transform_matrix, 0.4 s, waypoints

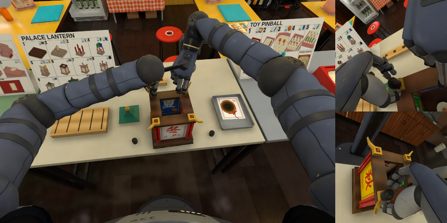R 559 -68 219, 0 1 -100, -90 43 1, 33, tips 15 24 124, 24 73 125, 6 71 125, -10 40 66, -22 39 59. L 543 59 219, 1 -2 -100, -95 -31 0, 31, tips 15 -24 124, 24 -70 126, 6 -70 125, -10 -40 66, -21 -39 59. Base. Head 0 56. Camera 122 0 693, 56 0 -83, 0 -100 0
right matrix: -0.433 -0.902 -0.002 0.559 -0.901 0.433 0.013 -0.068 -0.011 0.007 -1.000 0.219; gripper: 0.033; thumb: 0.015 0.024 0.124; index: 0.024 0.073 0.125; middle: 0.006 0.071 0.125; ring: -0.010 0.040 0.066; little: -0.022 0.039 0.059
left matrix: 0.311 -0.950 0.009 0.543 -0.950 -0.311 -0.018 0.059 0.020 -0.003 -1.000 0.219; gripper: 0.031; thumb: 0.015 -0.024 0.124; index: 0.024 -0.070 0.126; middle: 0.006 -0.070 0.125; ring: -0.010 -0.040 0.066; little: -0.021 -0.039 0.059
base: 0.000 0.000 0.000
head: -0.002 0.978

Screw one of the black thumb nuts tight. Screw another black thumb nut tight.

right matrix: -0.418 -0.909 -0.003 0.559 -0.909 0.418 -0.003 -0.070 0.004 0.002 -1.000 0.218; gripper: 0.019; thumb: 0.015 0.028 0.124; index: 0.024 0.064 0.125; middle: 0.006 0.061 0.125; ring: -0.010 0.040 0.065; little: -0.021 0.039 0.059
left matrix: 0.329 -0.944 0.000 0.542 -0.944 -0.329 -0.004 0.059 0.003 0.001 -1.000 0.218; gripper: 0.018; thumb: 0.016 -0.033 0.122; index: 0.023 -0.063 0.124; middle: 0.006 -0.063 0.124; ring: -0.010 -0.040 0.064; little: -0.021 -0.039 0.057
